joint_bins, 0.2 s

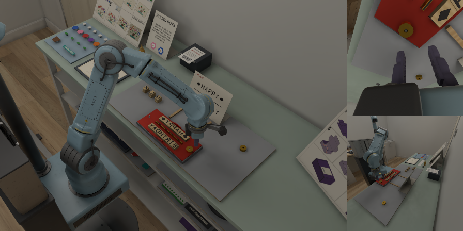R joints -8 27 -62 110 8 71 135, 400 -270 86, 0 0 -100, 64 77 0, 36. Torso joints 343. Camera -190 -774 1087, 46 49 -74, 73 -68 0

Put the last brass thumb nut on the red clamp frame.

149 130 156 113 119 128 67 128 128
